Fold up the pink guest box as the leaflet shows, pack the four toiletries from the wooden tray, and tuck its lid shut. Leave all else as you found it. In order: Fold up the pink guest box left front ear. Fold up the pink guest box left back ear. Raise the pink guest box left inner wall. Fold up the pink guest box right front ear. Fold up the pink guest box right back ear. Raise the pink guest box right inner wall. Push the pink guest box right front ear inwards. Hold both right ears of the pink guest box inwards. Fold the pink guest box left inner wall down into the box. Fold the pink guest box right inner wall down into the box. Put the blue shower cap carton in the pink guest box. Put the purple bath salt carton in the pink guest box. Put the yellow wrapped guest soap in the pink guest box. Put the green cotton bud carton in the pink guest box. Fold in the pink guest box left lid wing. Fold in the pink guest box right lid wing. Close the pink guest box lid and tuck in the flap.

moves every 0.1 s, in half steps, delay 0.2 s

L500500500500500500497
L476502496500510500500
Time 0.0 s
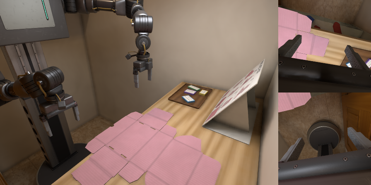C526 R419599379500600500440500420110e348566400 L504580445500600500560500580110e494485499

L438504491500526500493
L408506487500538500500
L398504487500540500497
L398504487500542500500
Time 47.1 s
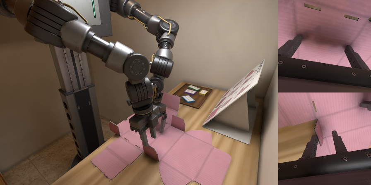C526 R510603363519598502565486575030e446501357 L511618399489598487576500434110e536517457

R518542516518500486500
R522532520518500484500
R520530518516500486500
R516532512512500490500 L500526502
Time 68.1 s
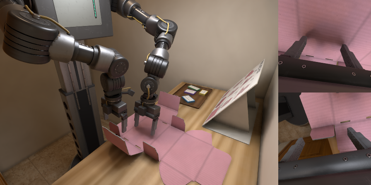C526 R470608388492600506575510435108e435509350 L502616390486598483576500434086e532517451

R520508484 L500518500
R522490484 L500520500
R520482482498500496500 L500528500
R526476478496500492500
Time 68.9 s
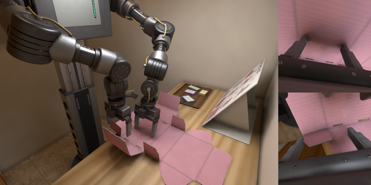C526 R476606384497600503576504435110e436507350 L502618390486598483576500435085e530518450

hold
L504504494
hold
hold
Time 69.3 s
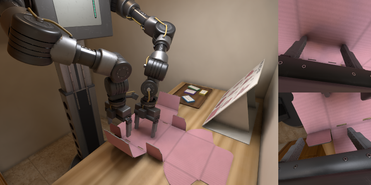C526 R475608385495600505575507435108e436508351 L503618389486598483576500435086e530518451

hold
hold
R488506504502494502500 L500500500
R478512508502490506500 L500496500
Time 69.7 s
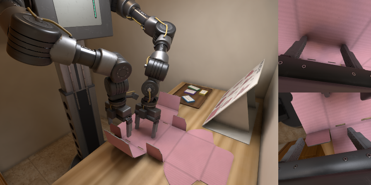C526 R475608384495600504576506435108e436508350 L503618389486598483576500435086e530518450

R480522508 L506492496500496502500
R492524504 L508492494498492502500
R498518500 L508500496
L502510498
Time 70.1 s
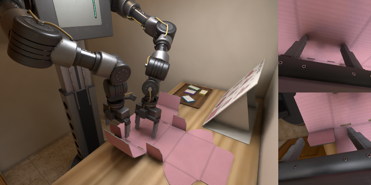C526 R472611386493600505578509438108e436511351 L504617388485597483577500437086e531518451

L500514500
L500516500
L500520500
L500524500
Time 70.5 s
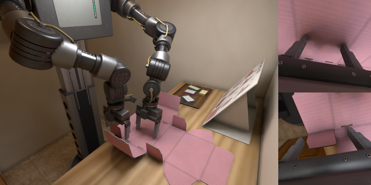C526 R472612386493600505578509438108e436511352 L504618388485597482578500437085e530518451

L500528500
L500532500
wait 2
R504502496502500500500
hold
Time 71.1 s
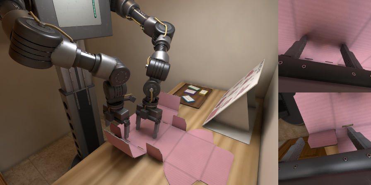C526 R472612386493600505578509438108e436511352 L504618388486597482578500437085e530519451

hold
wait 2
R506504492
R508506492
hold
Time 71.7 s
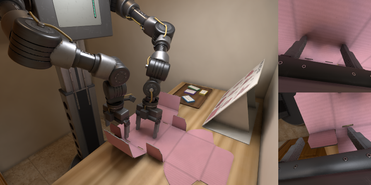C526 R472612386493600505578509438108e435511351 L504618388486597482578500437085e530519450

hold
hold
R508504490
R512506486
R514504484
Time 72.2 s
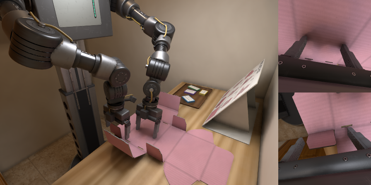C526 R472612386493600505578509438108e436511352 L504618388486597482578500437085e530519450

R514498488
R514494488
R514492488
R514490488
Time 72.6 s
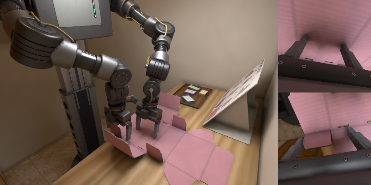C526 R474612384493600506578509438109e436511352 L504618388486597482578500437085e530519450

R516490488498500498500
R518488486498500496500
R520486484496500494500
R522486480494500492500
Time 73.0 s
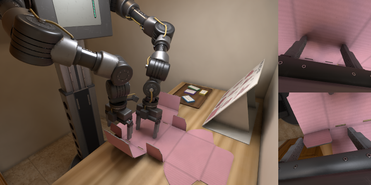C526 R476609383493600505578509438110e437509351 L504618388486597482578500437085e530519450

R522488480494500492500
R518494482
hold
R512506488
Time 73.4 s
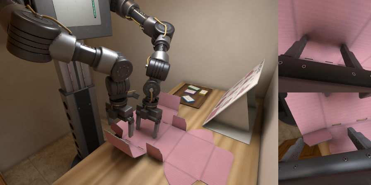C526 R477606382496600503579505439110e437506350 L504618388486597482578500437085e530519450

hold
hold
R518500484496502494500
R524494480494502492500e504482496
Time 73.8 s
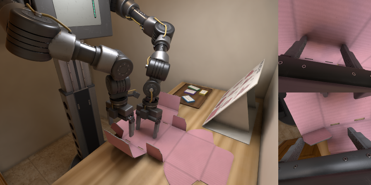C526 R478605381496600503579505439110e437506350 L504618388486597482578500437085e530519450

R530488476492502490500e502480494
R530488474492500488500
R532488472490500488500
R536490470490500486500
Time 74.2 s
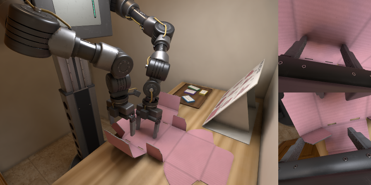C526 R480602380499600501579501438110e437503349 L504618388486597482578500437085e529519450

R540490467488500484500
R542494463488502484500
R544502463490502488500
R542510465494500490500
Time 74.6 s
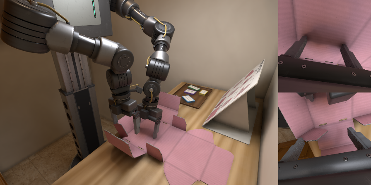C526 R485598375507600495579491439109e437500348 L504618388486597482578500437085e530519450

R536516470
R528518474
R520516482
R514512486
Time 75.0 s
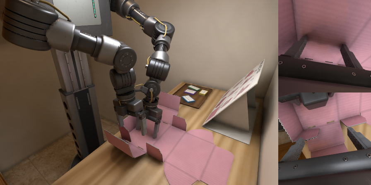C526 R492598370511599492578487439108e439500349 L504618388486597482578500437085e530519450

R518498484500500502500
R528484476504500508500
R553496457504500506500
R571522445
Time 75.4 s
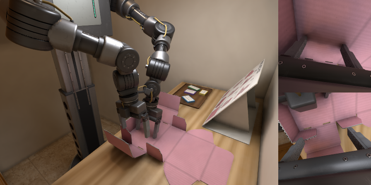C526 R496596367508599493578489439108e441499351 L504618388486597482578500437085e530519450

R571546445
R557546453500500500500
R534532472
hold
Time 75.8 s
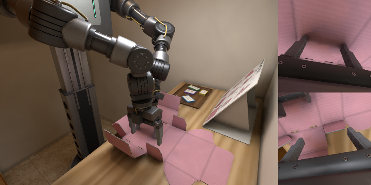C526 R507601359507600495578491438108e450503364 L504618388486597482578500437085e530519450

R506508494
hold
hold
hold
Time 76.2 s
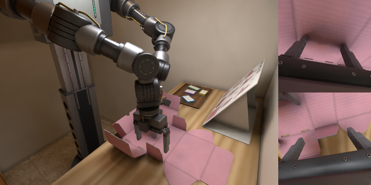C526 R509603356507600494578491438108e452505368 L504618388486597482578500437085e530519450

hold
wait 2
R504506496
hold
hold
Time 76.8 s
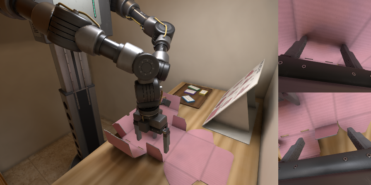C526 R509604356507600494578491438108e452505368 L504618388486597482578500437085e530519450

hold
R500540498
R498570500
R492562506
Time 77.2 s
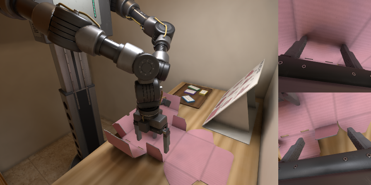C526 R509606356507600494578491438108e452506370 L504618388486597482578500437085e530519450

R494524506
R492504504
R490500504
R490498504
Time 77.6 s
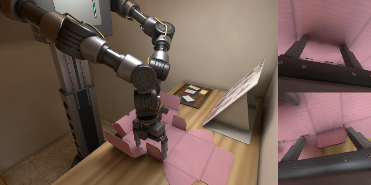C526 R508613358507600494578491438108e452511372 L504618388486597482578500437085e530519450

R490496508
R488494510504500504500
R488494510
R484494510506500508500
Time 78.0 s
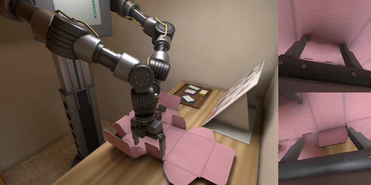C526 R506611359508599493578489438110e449509366 L504618388486597482578500437085e530519451

R482492512
R480490514508500510500
R476490516510500512500
R474488518512500514500
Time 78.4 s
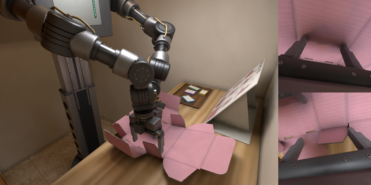C526 R505607360507600494578491438110e448506363 L504618388486597482578500437085e530519451

R470486522512498516500
R466486524512498518500e504482498
R462488526514500518500
R458490527514500520500
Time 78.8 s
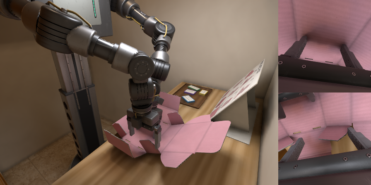C526 R501602363501600499578499438110e448503361 L504618388486597482578500437085e530519450

R458496529516500520500
R460502529514500516500
R460510527510500514500
R464518522
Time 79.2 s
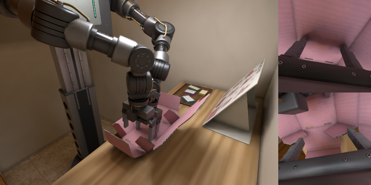C526 R494598369493600506578510438109e446500358 L504618388486597482578500437085e530519450

R472522518502500504500
R482526510500500500500
R492526502498500496483
R500524496
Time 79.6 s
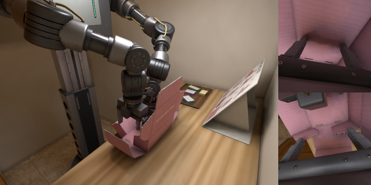C526 R489599373492599506578510438108e443502354 L504618388486597482578500437085e530519450

R508526492500500500464
R512528490500500498500
R514530490498500496462
R512532492494500492500
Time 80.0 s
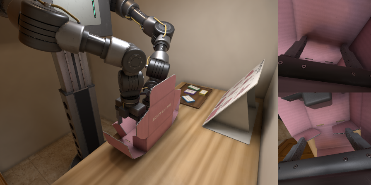C526 R489599373492600506578509438085e443502355 L504618388486597482578500437085e529519450

R512532492492500488476
R510532494490500484500
R508530496490500484490
R508530496488500484500
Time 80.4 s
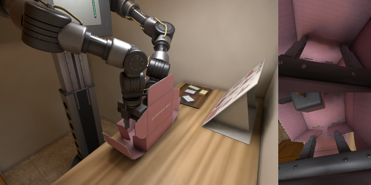C526 R492601371498600501579502438038e442503354 L504618388486597482578500437085e530519450

R506528496490500484500
R504528498494500490500
hold
hold
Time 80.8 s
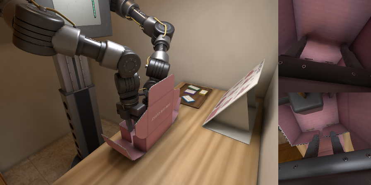C526 R493601371511599491578486439029e439504351 L504618388486597482578500437085e529519450

hold
L502490508502498498500
L506448514502498494485
L516410520500498490500e552442521
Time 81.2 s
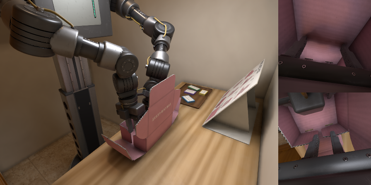C526 R493602371511599491578485439028e439504351 L504618388486597482578500437085e530518451

L522400534500502488474e554432523
L529408548502510484500
L533418556502518480491
L537428566502530478500
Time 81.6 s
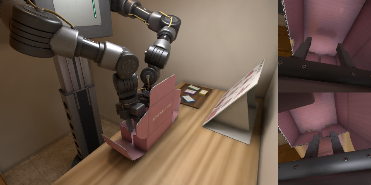C526 R493602371511599491578485439029e439504351 L507601394493598482578494437058e541507456

L539436571500540476492
L543446573502550476500
L545454571502554478495
L549468567504556478500e535452552
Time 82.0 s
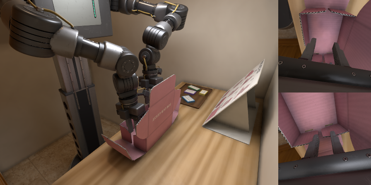C526 R493602371511599491578485439029e439504351 L514586408505598482560482422041e549495464

L549478561506556480494e529464552
L551490555508556482500e525474554
L551498551510556482495
L553502549510556482500
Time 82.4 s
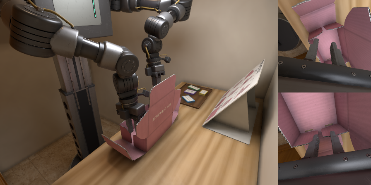C526 R493602371511599491578485439029e439504351 L523579422513597480523478405030e556488475

L553506549510556484495
L553512545510558484500
L551522539510556482496
L544540529510552482500
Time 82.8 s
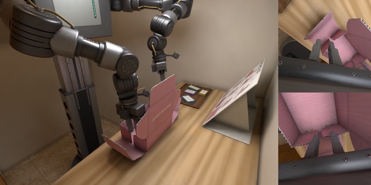C526 R493602371511599491578485439029e439504351 L533579432517597480481483403020e560486487

L538556518508548484500
L528576508506542488500e496542526
L520582500504532492500e492546512
L512560498502518494500
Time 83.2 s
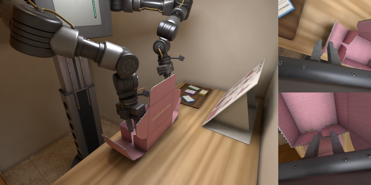C526 R493602371511599491578485439029e439504351 L541588438521595479447493415016e560492495

L506526496500506498497
L504504494500500500497
L502502496500500500497
L502504496500500500500
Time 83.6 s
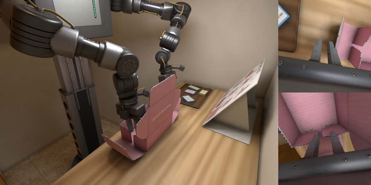C526 R493602371511599491578485439029e439504351 L542597438522595478438496422014e559496495

hold
hold
hold
hold
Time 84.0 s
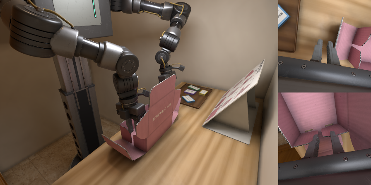C526 R493602371511599491578485439029e439504351 L542597438522595478438496422013e559496495

L504502496
L506504494
hold
hold
R498526498
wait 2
R498526498502500502500 L480500466490500510511
R498528498500500500500 L459496441480500516523
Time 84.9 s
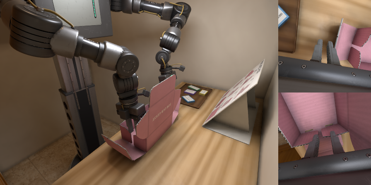C526 R493602371511599491578485439029e439504351 L543597438522595478438496422013e559496495

L457494437478500518500
R498528498500500500500 L469494450480500516528
L483498460480500512500
L490502462476498508522
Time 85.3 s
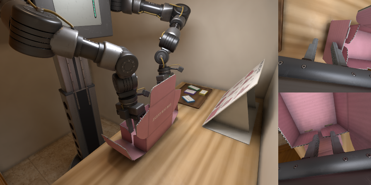C526 R493602371513599490577484439028e438504351 L535596428513594467439481423042e559499496

L491510460474496508500
L493520460474496508512
L495524458476496504500e488536514
L495524454480494500486
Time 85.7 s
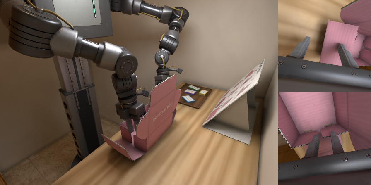C526 R493602370514598489577482439028e438504351 L532596421508588453442465426078e558505502

L491520448486494494500
L485516444494494490470
L479506444504496486500
L475502452514498484485
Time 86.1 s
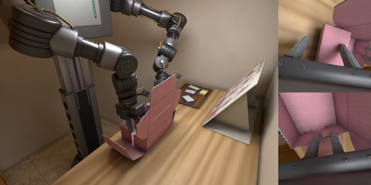C526 R493602370514598489577482439028e438504351 L530600413510581442444457429070e555512498

L484506468518500484500
L494518484520500484494
L504528496522500486500
L504532496522500486491
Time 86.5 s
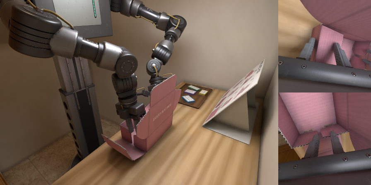C526 R493602370514598489577482439028e438504351 L526601406520584450441470425044e551513484

L506534500520500486500
L504530500520500488490
L506528502520500488500
L506526502516500490490
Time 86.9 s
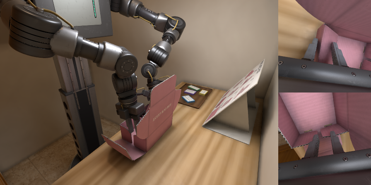C526 R493602371514598489577482439028e438504351 L527605407531587462439487422029e547515474

L508528504512500494490e486508476
L508536504508500498490e490510488
L508538504e492512498
L506538502e494512502
